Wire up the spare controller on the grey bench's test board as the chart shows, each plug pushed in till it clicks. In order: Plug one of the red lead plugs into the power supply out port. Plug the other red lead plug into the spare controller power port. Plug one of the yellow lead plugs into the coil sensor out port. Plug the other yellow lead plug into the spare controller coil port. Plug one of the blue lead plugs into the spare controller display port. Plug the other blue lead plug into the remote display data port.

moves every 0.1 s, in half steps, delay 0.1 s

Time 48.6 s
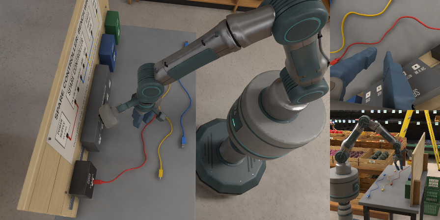C564 R496715341484598489418481446022e581593358

R533512587502534501500
R531514586501536503500
R531516586501536503500
R531516586502536501500
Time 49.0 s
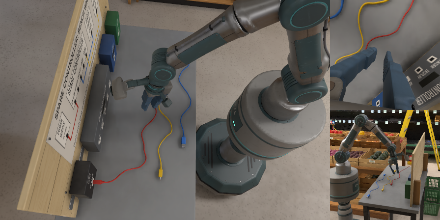C564 R503719360481598494407480470022e585590365

R532516585500536500500
R532514582501534503500
R530514577501532503500
R523510559502524501500
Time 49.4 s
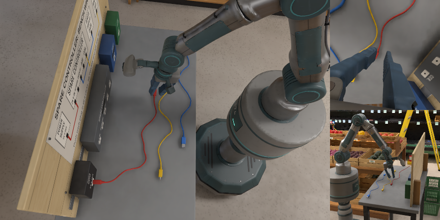C564 R509722376478598498403478493022e587589370

R517508541503516499500
R509502518503508499500
hold
hold
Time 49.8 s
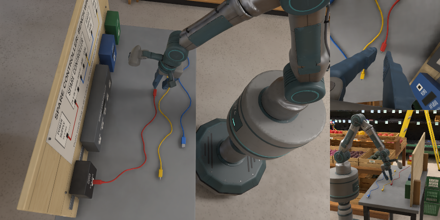C564 R511724383478598501402478503022e587588374

R503498499500500500500
hold
R502498501
hold
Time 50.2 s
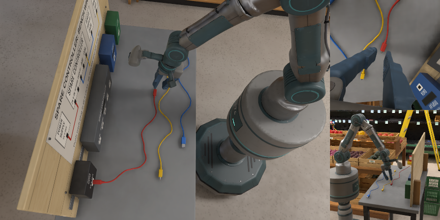C564 R511724383478598501402478503022e587588374

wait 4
R499498497
hold
R501498498
hold
hold
R498512490500502496497
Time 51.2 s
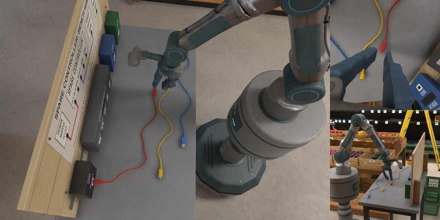C564 R511724383478598501402478503022e587589374

R494526481499506488500
R490538477498506486500
R491542479500506487500
R495538488500504491500
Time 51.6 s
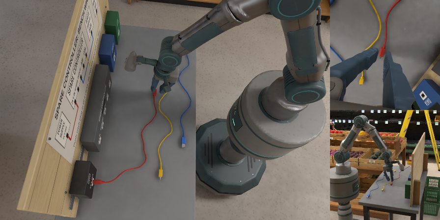C564 R509729380485599501401485506019e581593373

R498530495
R498522499
R500514500
R500506500
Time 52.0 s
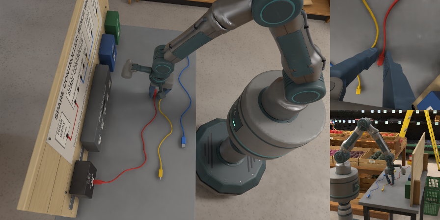C564 R508737378490599501401490508019e574598372

R503502499
hold
R503502499500500500481
hold
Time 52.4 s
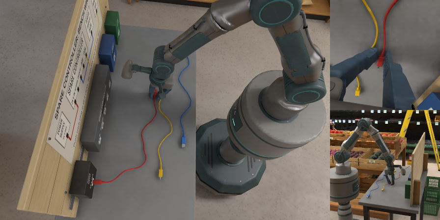C564 R508737378489599501401489508019e574598372

hold
hold
hold
hold
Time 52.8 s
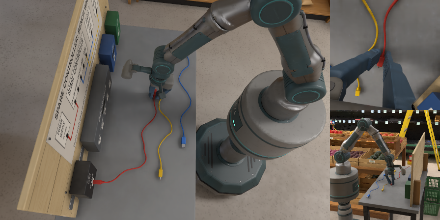C564 R508737378489599501401489508012e574598372

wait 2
R503478499
R501456494500496500500
R496444478500486500500
R491446457500474500500
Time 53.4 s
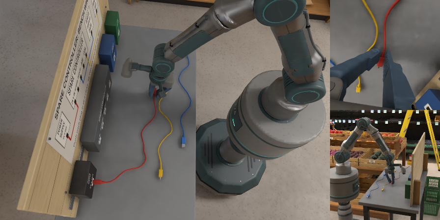C564 R508732377489599501401489505012e578594371

R488460446500468500500
R488474442499464502500
R486480441499462502500
R487480439499462502500
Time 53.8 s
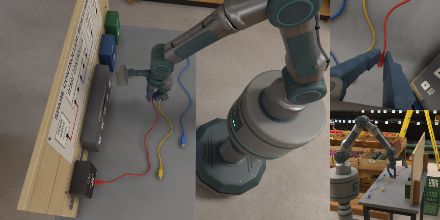C564 R505725367489599499402489484012e580593367

R487480439497464501500
R486480441498464499500
R486480441500464500500
R487482439499462502500
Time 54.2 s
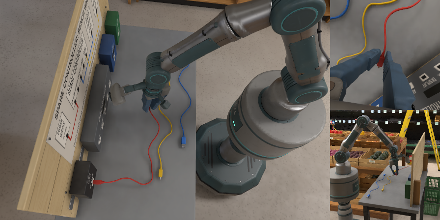C564 R501720352490599495412489454012e580593361

R486482441497462501500
R485482442498464499500
R483484442498464499500
R481488442499464502500
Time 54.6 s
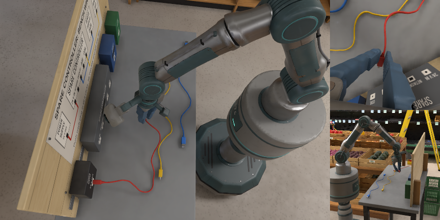C564 R498717339492599492429489431012e578595356

R478492443499464502500
R477494445497462501500
R472498449497462501500
R470502455497464501500
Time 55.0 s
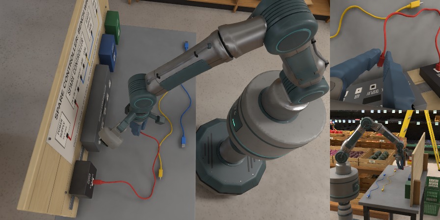C564 R493716327494599490448488415012e575598352

R462506464500464500500
R458508473499464502500
R456512486497464501500
R455512495497468501500
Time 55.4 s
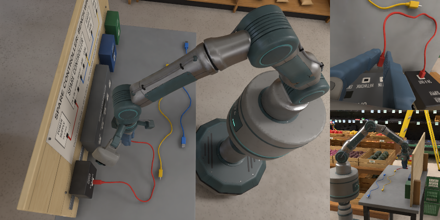C564 R485718319497599489474488404012e567606348

R463510501499476502500
R474506502499482502500
R489502503
R499498502500498500500
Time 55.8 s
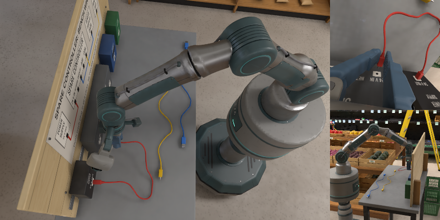C564 R476720318499599487495487401012e560614347

hold
hold
hold
hold
R503498504
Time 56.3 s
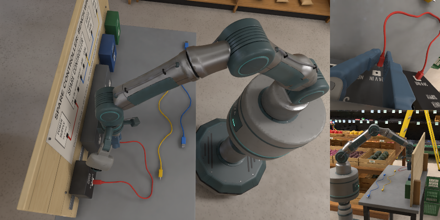C564 R476720318499599487495487401012e560614347

R502496505
hold
hold
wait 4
R492498503503500499500
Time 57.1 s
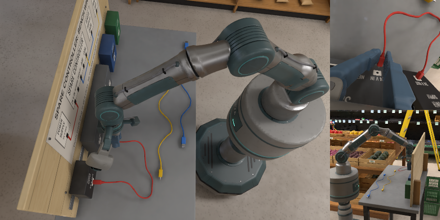C564 R476720318499599487495487401012e560614347

R481498501505502498500
R479500501
R486498502
R487496502
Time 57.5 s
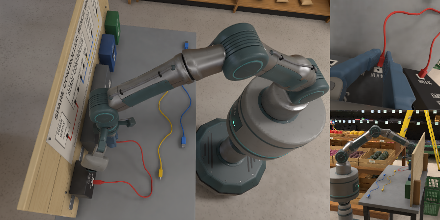C564 R472721318500599490494490401012e557618346

R485496503
R482498504
R480498503
R482498504
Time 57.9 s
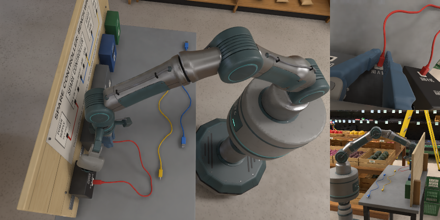C564 R470721318501599490494490401012e555621346

hold
R495498502
R499498502
R501498503
